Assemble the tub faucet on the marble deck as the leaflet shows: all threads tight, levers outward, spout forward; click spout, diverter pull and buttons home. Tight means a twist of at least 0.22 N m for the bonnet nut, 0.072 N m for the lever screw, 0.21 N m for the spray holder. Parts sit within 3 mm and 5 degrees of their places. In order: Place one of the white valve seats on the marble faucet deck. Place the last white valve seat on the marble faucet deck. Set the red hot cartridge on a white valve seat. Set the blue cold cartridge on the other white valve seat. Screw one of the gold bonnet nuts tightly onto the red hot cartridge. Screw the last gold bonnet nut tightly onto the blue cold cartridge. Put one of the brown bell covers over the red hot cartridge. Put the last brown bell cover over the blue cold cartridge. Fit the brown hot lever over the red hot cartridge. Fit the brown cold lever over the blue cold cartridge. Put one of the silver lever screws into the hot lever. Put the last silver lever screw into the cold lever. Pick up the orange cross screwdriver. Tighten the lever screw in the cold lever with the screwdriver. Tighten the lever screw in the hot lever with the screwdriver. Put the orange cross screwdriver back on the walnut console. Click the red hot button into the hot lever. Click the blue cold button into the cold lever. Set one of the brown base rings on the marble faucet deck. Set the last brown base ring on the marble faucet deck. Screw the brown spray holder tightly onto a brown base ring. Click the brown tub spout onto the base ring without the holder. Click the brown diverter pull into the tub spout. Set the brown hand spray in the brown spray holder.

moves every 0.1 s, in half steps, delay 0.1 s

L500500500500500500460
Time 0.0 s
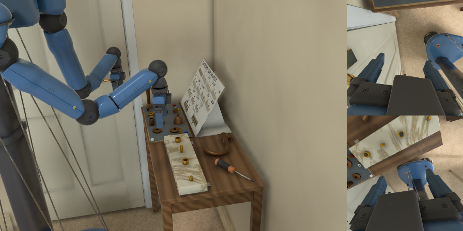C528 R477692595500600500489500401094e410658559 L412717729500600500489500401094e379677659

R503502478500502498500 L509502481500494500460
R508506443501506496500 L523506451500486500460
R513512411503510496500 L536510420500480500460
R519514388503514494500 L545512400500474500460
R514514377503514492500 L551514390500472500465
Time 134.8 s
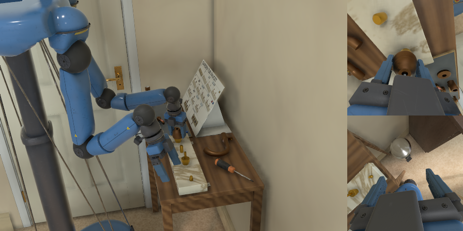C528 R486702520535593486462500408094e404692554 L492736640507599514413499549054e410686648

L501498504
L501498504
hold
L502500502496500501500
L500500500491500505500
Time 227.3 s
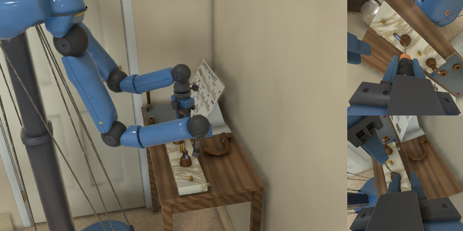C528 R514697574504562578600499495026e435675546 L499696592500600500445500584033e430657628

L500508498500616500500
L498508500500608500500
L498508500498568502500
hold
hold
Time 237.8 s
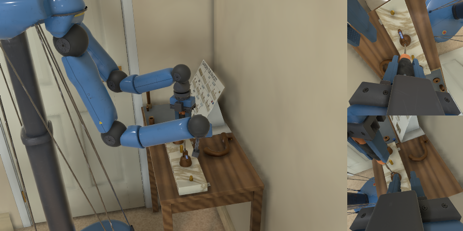C528 R514697574504562578600499495026e435675546 L499697592500600500416500554033e430657628

L500510500500616500500
L500510500500614500500
L500510500500614500500
L500510500500608500500
L500510502500568500500
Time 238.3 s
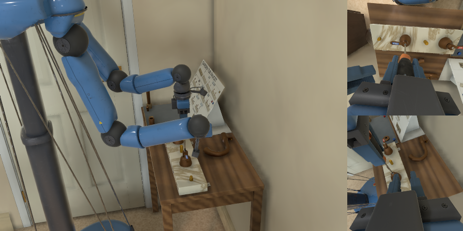C528 R514697574504562578600499495026e435675546 L499697592500600500506500600033e431657628

L500510502500526500500
hold
hold
L498502500500496500500
L498496500500482500500
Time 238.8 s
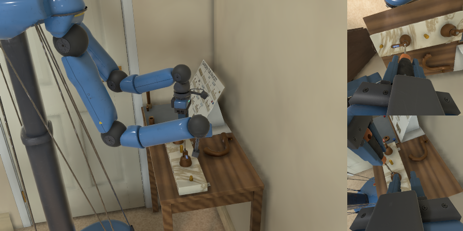C528 R514697574504562578600499495026e435675546 L499697592500600500526500597033e430657628

L500494500500446502500
L500494500500410502500
L498496502500392500500
L498498502500388498500
L498498500500390500500
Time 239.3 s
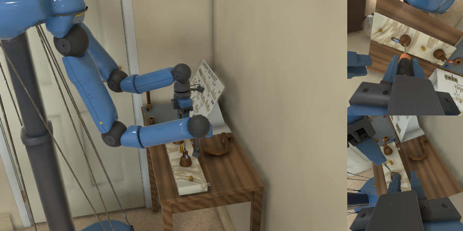C528 R514697574504562578600499496026e435675546 L499696592500600499456500590033e430657628

L500498498500390500500
L500500500500388500500
L500500500500388500500
L500500500500390500500
L498498500500388500500
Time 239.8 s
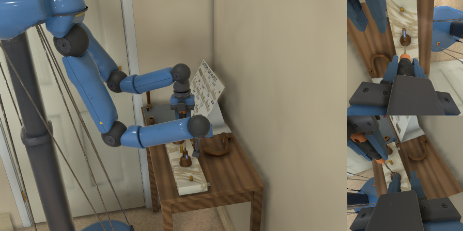C528 R514697574504562578600499495026e435675546 L499696592500600500400501505033e430657628

L498498500500388500500
L500500500500390500500
L500500500500388500500
L500498500498388500500
L500498500498388500500
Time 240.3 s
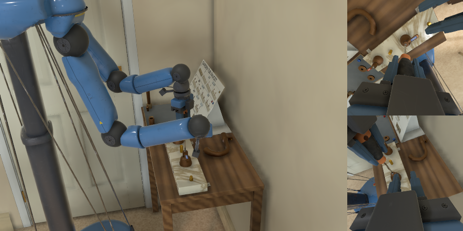C528 R514697574504562578600499495026e435675546 L499696592501600500448501415033e430657628

L498500502500388500500
L498500500500388500500
L500500500500390500500
L500498500500390500500
L500498500500388500500
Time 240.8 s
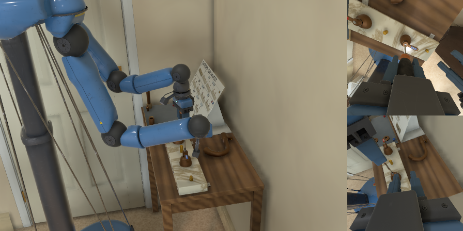C528 R514697574504562578600499495026e435675546 L499696592500600501549500413033e430657628

L500500500500388500500
L500504500500396500500
L500508500500436500500
L498512502500486500500
L498510502500544500500
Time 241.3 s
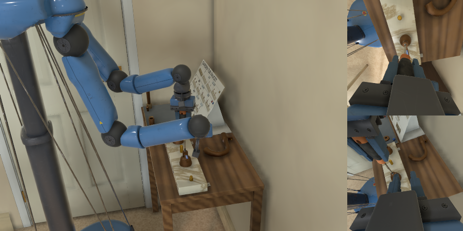C528 R514697574504562578600499495026e435675546 L499697592500600501597500475033e430657628

L498510502500592500500
L500510502500612500500
L500510502502616500500
L500510500502618500500
L500510502502618500500
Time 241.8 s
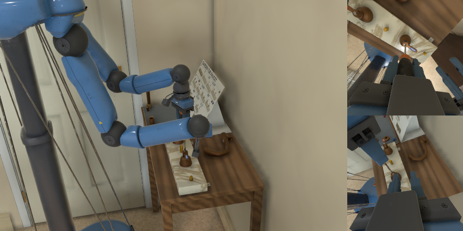C528 R514697574504562578600499495026e435675546 L499697592501600500543500410033e430657628

L500510502500618500500
L500510502500618500500
L500510502500618500500
L500510502502616500500
L500510500502616500500
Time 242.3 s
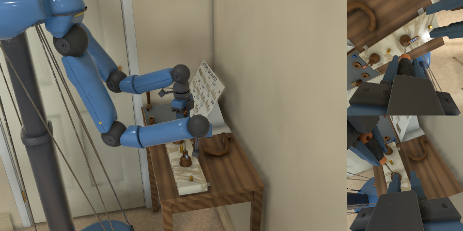C528 R514697574504562578600499495026e435675546 L499697592501600499439500421033e430657628

L500510500500618500500
L500510502500618500500
L500510502500618500500
L500510500500618500500
L500510500500618500500
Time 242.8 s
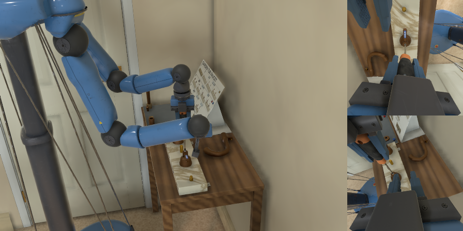C528 R514697574504562578600499495026e435675546 L499697592500600499402500518033e430657628

L500510500500618500500
L498510500500610500500
L498510502500570500500
L498510502500528500500
L500510502500508500500
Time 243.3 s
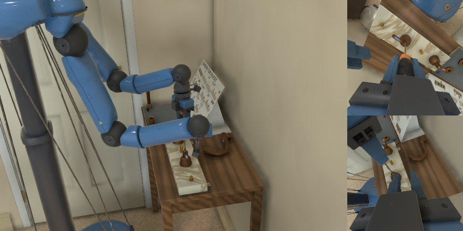C528 R514697574504562578600499495026e435675546 L499697592500600499448500585033e430657628

hold
L500510500500508500500
L500510500500532500500
L500510500500558500500
L500510500500568500500
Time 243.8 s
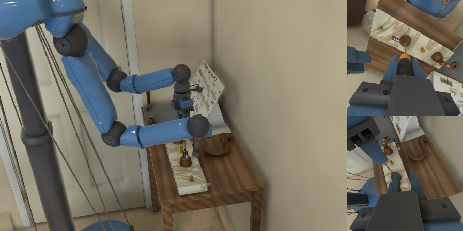C528 R514697574504562578600499495026e435675546 L499697592500600499462501592033e430657628

L498510500500566500500
L498510500500544500500
hold
hold
hold
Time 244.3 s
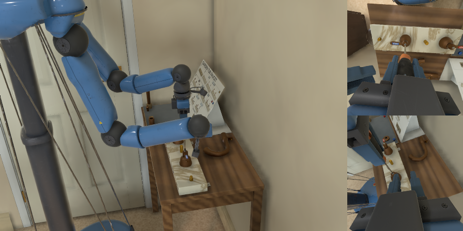C528 R514697574504562578600499495026e435675546 L499697592500600500497500600033e430657628

L500508500500498500500
L500504502500492500500
L498496502
L496492501498498498500
L496492501
hold
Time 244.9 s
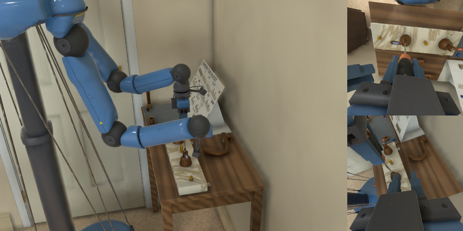C528 R514698574504562578600499495026e435675546 L499696592500600499493501600033e430658628

L498496500
hold
hold
hold
R484498469485526518500 L500492502500472500500
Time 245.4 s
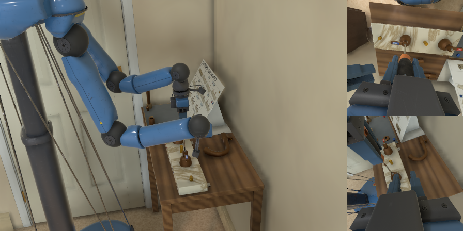C528 R514697574504562578600499495026e435675546 L498696593501600499493501600033e429658629

R467494438471552534500 L497486504500440500500
R457490423466568539500 L493488505498420500500
R454488414466578539500 L493496505498408500500
R455488410468584536500 L495498505498402500500
R457490411469586530500 L497500506498400502500
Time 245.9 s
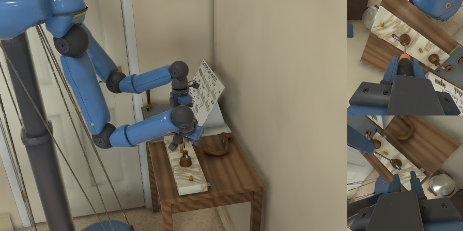C528 R506696558517581556583519447026e425677547 L498694593502600498440502580033e429658629

R457488409472590522500 L497502506498398502500
R455486408474594514500 L495502505498400502500
R453484408476596509500 L495500505498400502500
R453484410478592501500 L495498505498400502500
R459484421481580493500 L495498503498400502500
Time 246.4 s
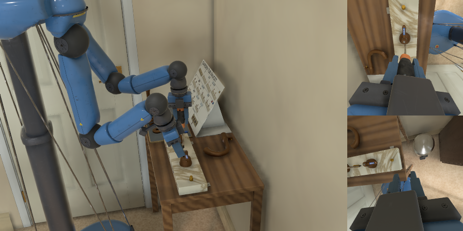C528 R493692533531594512508510401026e412678551 L497694595502600498400502497033e427660630

R467488438485564492500 L495500503498400502500
R481494465493538495500 L497500506498400502500
R496498487496512497500 L497502506496400499500
L497502506496400499500
L495500505496400501500
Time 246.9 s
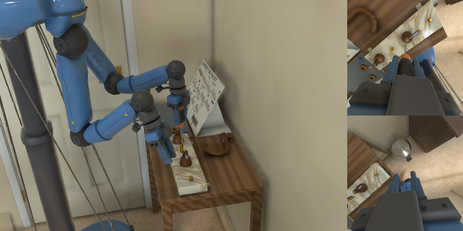C528 R486689520535593486461500408026e404678554 L496694596503600498445500416033e426661631

L495498505496398501500
L495500503496400501500
L495500503496400501500
L495500505496400501500
L495500505496400501500
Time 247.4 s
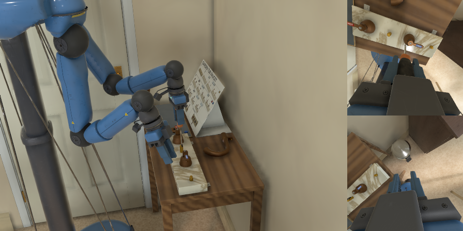C528 R486689520535593485462500408026e404678554 L495694597504600498538496407033e425662632

L495500505496400501500
L495500505494400501500
L497500506494398501500
L497498504493400503500
L495498503493400503500
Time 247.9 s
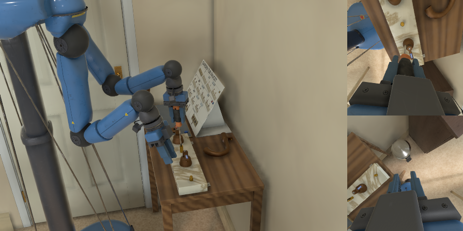C528 R486689520535593485462500408026e404678554 L494695599505600497597495478033e423663633

L495500505496400501500
L495502505496402501500
L495500503496416501500
L497498504496434501500
L498498502498462502500
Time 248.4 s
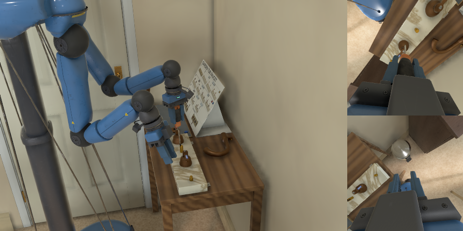C528 R486689520535593485462500408026e404678554 L493695600506600497577497563033e422664634

hold
hold
B500500501
B500500510
B500500525
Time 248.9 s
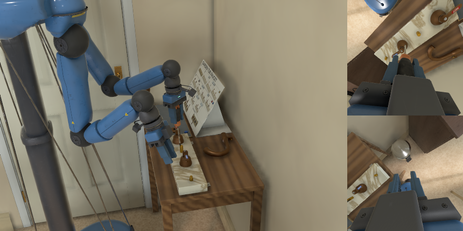C528 R486689520535593485462500408026e404678554 L492695600505600497565499576033e422664634

B500500541
B500500554
B500500562
B500500565
B500500561
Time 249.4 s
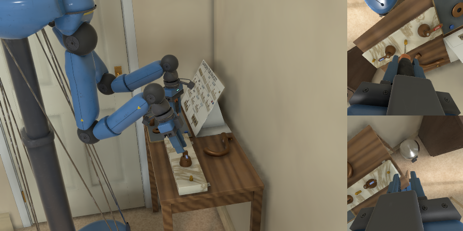C528 R498689539537593491477500403026e411678560 L490695620506600498552499585033e415664641

B500500553
B500500541
B500500526
hold
hold
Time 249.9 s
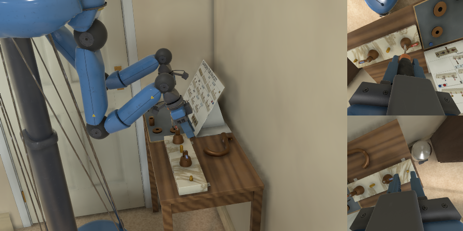C528 R506689563538593498495500400026e417678567 L484695641506600499536499593033e406665648

hold
hold
hold
hold
L521498497500502502500
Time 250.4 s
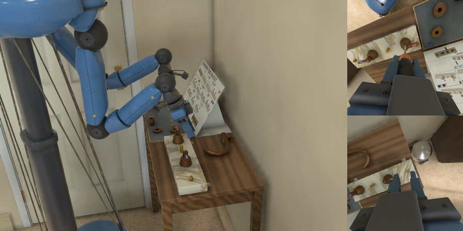C528 R506689562538593498495500400026e417678567 L484695640506600499536499593033e406664648

L539496494501502506500
L533498493501502508500
L521502495501500506500
L510504499501500504500
L502504500499500504500
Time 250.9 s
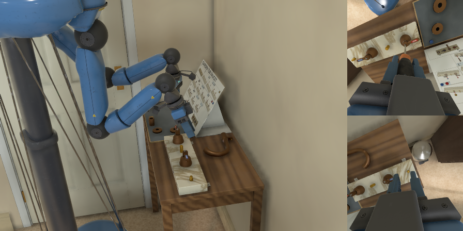C528 R506689563538593498495500400026e417678567 L491695639501600500537500593033e414659647

L498506500
L500506500500508500500
L498506500500550500500
L500504500500594500500
L500504500500614502500
